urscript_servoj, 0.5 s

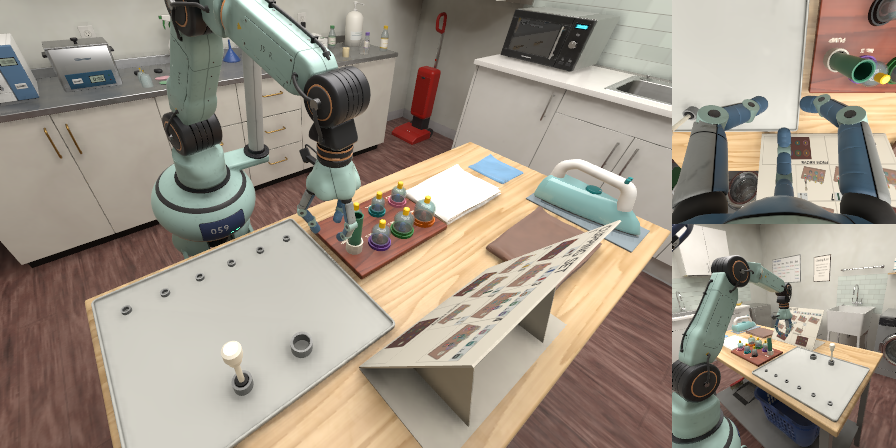R joints -10 17 83 -1 71 -50, 495 91 178, -2 1 -100, 50 87 0, 43, tips 0 -30 147, 25 15 147, -25 15 147. Torso joints 204. Base. Camera 872 -198 588, -60 47 -65, 60 80 4
servoj([-0.1819, 0.3021, 1.4430, -0.0242, 1.2338, -0.8649])
rq_move(178)
set_thumb([0.000, -0.030, 0.147])
set_index([0.025, 0.015, 0.147])
set_middle([-0.025, 0.015, 0.147])
set_torso([0.204])
set_base([0.000, 0.000, 0.0000])

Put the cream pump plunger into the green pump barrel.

servoj([0.0566, 0.4165, 1.2499, 0.0105, 1.3100, -1.1100])
set_index([0.026, 0.015, 0.147])
